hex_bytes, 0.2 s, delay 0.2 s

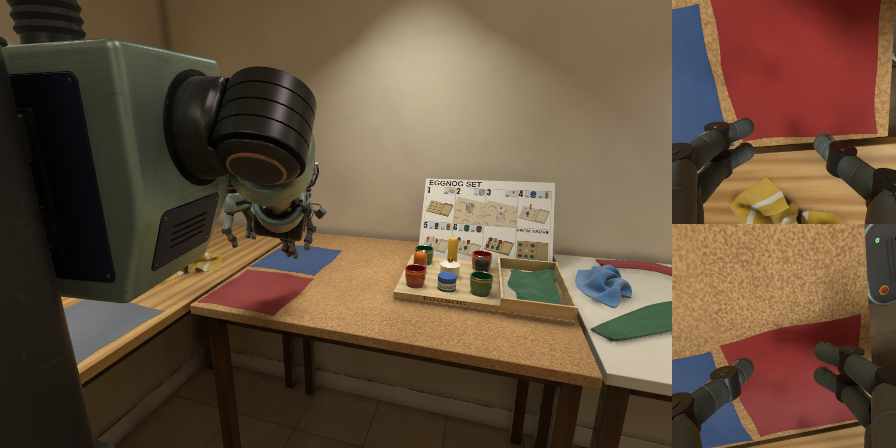R -110 365 1028, -6 100 2, -53 -1 -85, 50, tips 0 -34 145, 12 33 146, -12 33 147. L -287 357 1111, 5 100 8, -52 10 -85, 49, tips 0 34 146, 12 -33 146, -12 -33 147. Base. Camera 510, -1 28 96, 100 2 0

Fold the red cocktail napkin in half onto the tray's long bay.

77981E8217F98337569A08008008008008008008008008007698538357B07F274A9B0800800800800800800800800800800800800
